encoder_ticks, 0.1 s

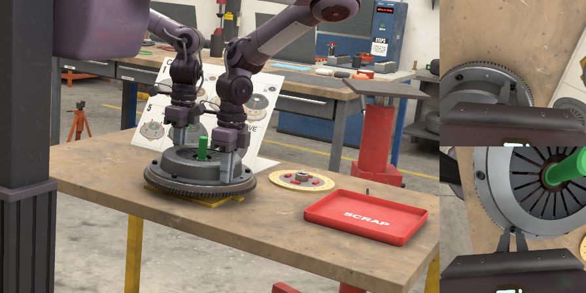R joints 88 48 -125 116 -57 -16 -124, 355 -203 870, 0 0 -100, 99 14 0, 12. L joints 80 9 -109 77 -68 -5 76, 466 11 870, 0 0 -100, 99 14 0, 12. Torso joints 823. Base. Camera -870 -909 1296, 83 50 -24, 53 -84 9
3051,2591,631,3365,1394,1863,635,12,2957,2154,807,2926,1276,1986,2917,12,823,0,0,2048

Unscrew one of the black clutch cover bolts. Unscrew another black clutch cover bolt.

3061,2585,620,3362,1401,1870,569,27,2947,2154,821,2922,1269,1970,2980,27,823,0,0,2048
